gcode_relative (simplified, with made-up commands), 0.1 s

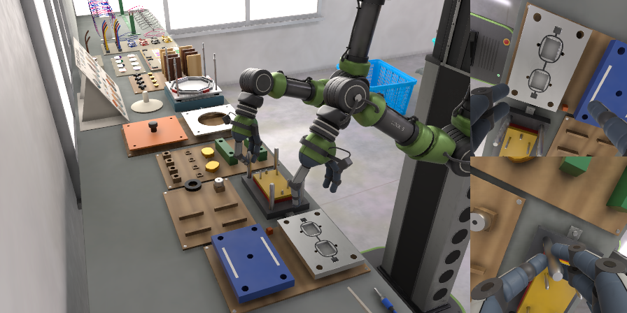R 506 -152 85, -10 -4 -99, -86 -50 11, 3, tips 0 -9 145, 12 11 146, -12 10 146. L 467 165 166, 0 0 -100, 97 26 0, 87, tips 0 53 145, 12 -51 147, -12 -51 147. Base. Camera 884 830 737, -28 -81 -52, -94 34 -3

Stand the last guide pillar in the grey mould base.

T1 G91 G1 X-0.1 Y0.0 Z-1.2 A0.0 B0.0 C0.0 S0.0
T2 G91 G1 X0.0 Y0.0 Z0.0 A0.0 B0.0 C0.0 S87.7
